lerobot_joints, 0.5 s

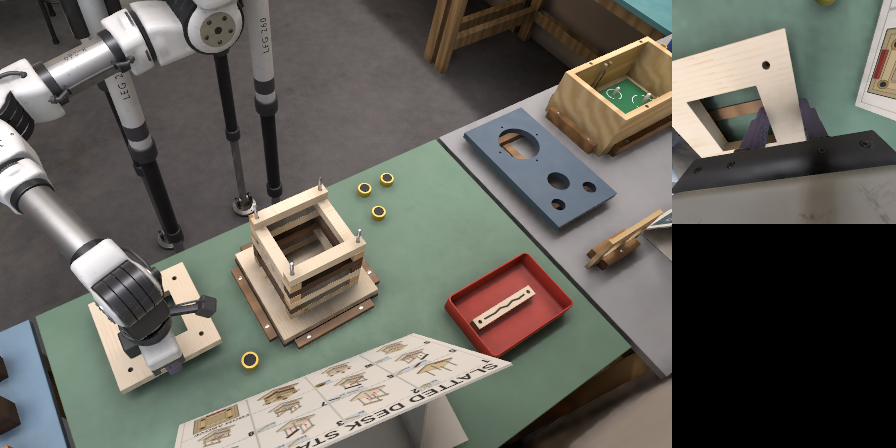R joints 90 84 -98 106 -98 84 -72, 626 -286 36, 0 1 -100, 100 -1 0, 42. Torso joints 661. Base. Camera 980 -242 841, -45 34 -83, 53 84 6
{"j1.pos": 90.3, "j2.pos": 84.1, "j3.pos": -97.8, "j4.pos": 106.4, "j5.pos": -97.6, "j6.pos": 84.0, "j7.pos": -72.4, "grip.pos": 38, "t1.pos": 661.3, "forward.pos": 0.0, "left.pos": 0.0, "turn_left.pos": 0.0}

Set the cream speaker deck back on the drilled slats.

{"j1.pos": 90.5, "j2.pos": 86.9, "j3.pos": -94.5, "j4.pos": 107.4, "j5.pos": -94.1, "j6.pos": 86.3, "j7.pos": -72.1, "grip.pos": 29, "t1.pos": 661.4, "forward.pos": 0.1, "left.pos": 0.0, "turn_left.pos": 0.0}
